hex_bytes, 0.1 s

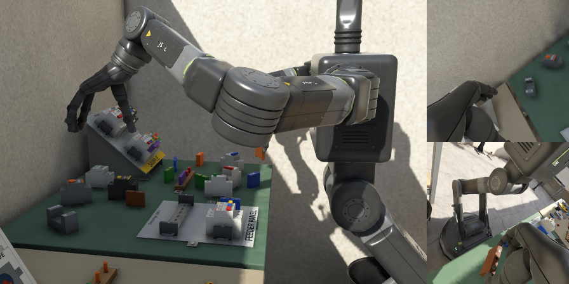R 170 355 1426, 0 100 0, 37 0 -93, 32, tips 15 14 124, 14 78 126, 6 44 68, -9 40 60, -21 39 54. L -226 172 854, 0 100 0, 99 0 -16, 96, tips 15 12 123, 21 -106 124, 4 -106 125, -13 -107 122, -28 -104 102. Base. Camera 458, 0 23 97, 100 -1 0

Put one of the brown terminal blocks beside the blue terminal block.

7158EF7BD8037FC723D3D8008008008008008008008007ED800800800800800800800800800800800800000800800800800800800800800800800800800800800800800800800
